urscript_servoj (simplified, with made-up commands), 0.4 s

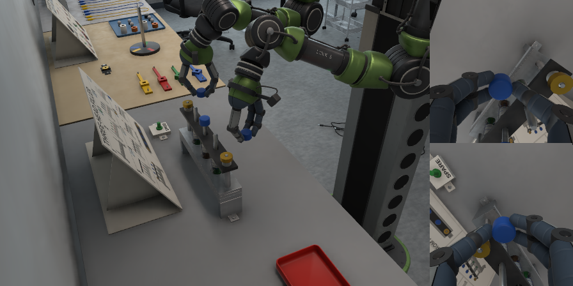R joints -17 -3 116 -26 -83 -141, 473 -147 997, -2 1 -100, -90 44 2, 19, tips 0 -17 146, 12 18 146, -12 19 146. L joints -25 -3 116 -29 -87 -134, 455 102 999, -2 -1 -100, 90 44 -2, 18, tips 0 19 145, 12 -16 146, -12 -16 146. Torso joints 759. Base. Camera 812 802 1549, -30 -75 -59, -92 40 -5
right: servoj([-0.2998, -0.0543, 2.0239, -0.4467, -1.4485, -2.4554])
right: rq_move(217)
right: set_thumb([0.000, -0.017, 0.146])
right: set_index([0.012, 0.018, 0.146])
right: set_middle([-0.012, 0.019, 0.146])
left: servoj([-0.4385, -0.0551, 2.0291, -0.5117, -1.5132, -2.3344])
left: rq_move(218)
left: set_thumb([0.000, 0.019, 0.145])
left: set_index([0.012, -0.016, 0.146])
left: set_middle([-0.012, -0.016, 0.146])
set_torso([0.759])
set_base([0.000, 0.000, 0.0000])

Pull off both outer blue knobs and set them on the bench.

right: servoj([-0.1532, -0.2129, 1.9290, -0.5107, -1.2614, -2.2659])
right: rq_move(247)
right: set_thumb([0.000, -0.013, 0.144])
right: set_index([0.012, 0.015, 0.145])
right: set_middle([-0.012, 0.015, 0.145])
left: servoj([-0.3427, -0.1445, 1.8455, -0.5877, -1.3547, -2.0841])
left: rq_move(247)
left: set_thumb([0.000, 0.015, 0.144])
left: set_index([0.012, -0.012, 0.145])
left: set_middle([-0.012, -0.013, 0.145])
set_base([0.000, 0.000, 0.0001])
